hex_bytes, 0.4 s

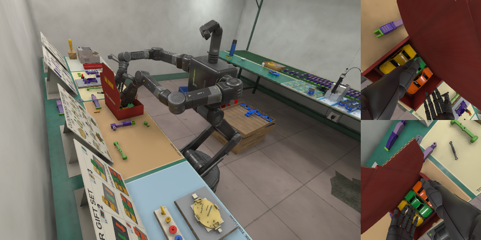R -343 573 1211, 37 46 -81, -55 81 21, 33, tips 55 104 74, 27 145 95, 4 160 93, -17 136 106, -40 126 81. L -327 583 1179, -69 31 66, 5 -88 47, 29, tips 55 -104 75, 27 -144 97, 4 -151 105, -18 -145 98, -40 -123 85. Base. Camera 720, 7 54 84, 99 -12 0

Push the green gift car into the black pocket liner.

803803801800800800CE88008008008007F08158067CC82B80980C7F080D7DE82D800800800800800800AE28008008008008008008017DE7C4800800800800800800800800800
